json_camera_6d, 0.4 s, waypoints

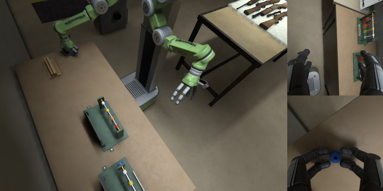R -595 -336 1220, -12 50 86, 99 1 14, 24, tips 18 -20 131, 18 20 131, -18 19 131, -18 -20 131. L 217 16 822, -27 84 48, -73 14 -67, 126, tips 18 74 147, 18 -74 147, -18 -74 147, -18 74 147. Base. Camera 948, 12 -50 -86
{"right": {"position": [-0.595, -0.336, 1.220], "rotation": [-0.064, -0.864, 0.499, 0.990, 0.007, 0.139], "gripper": 0.024, "thumb": [0.018, -0.020, 0.131], "index": [0.018, 0.020, 0.131], "middle": [-0.018, 0.019, 0.131], "ring": [-0.018, -0.020, 0.131]}, "left": {"position": [0.217, 0.016, 0.822], "rotation": [0.624, 0.531, -0.574, -0.733, 0.142, -0.666], "gripper": 0.126, "thumb": [0.018, 0.074, 0.147], "index": [0.018, -0.074, 0.147], "middle": [-0.018, -0.074, 0.147], "ring": [-0.018, 0.074, 0.147]}, "base": [0.000, 0.000, 0.000]}

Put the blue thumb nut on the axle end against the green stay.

{"right": {"position": [-0.595, -0.336, 1.221], "rotation": [-0.064, -0.864, 0.499, 0.990, 0.007, 0.139], "gripper": 0.009, "thumb": [0.018, -0.013, 0.131], "index": [0.018, 0.011, 0.131], "middle": [-0.018, 0.010, 0.131], "ring": [-0.018, -0.011, 0.131]}, "left": {"position": [0.217, 0.016, 0.822], "rotation": [0.624, 0.531, -0.573, -0.732, 0.141, -0.666], "gripper": 0.126, "thumb": [0.018, 0.074, 0.147], "index": [0.018, -0.074, 0.147], "middle": [-0.018, -0.074, 0.147], "ring": [-0.018, 0.074, 0.147]}, "base": [0.000, 0.000, 0.000]}
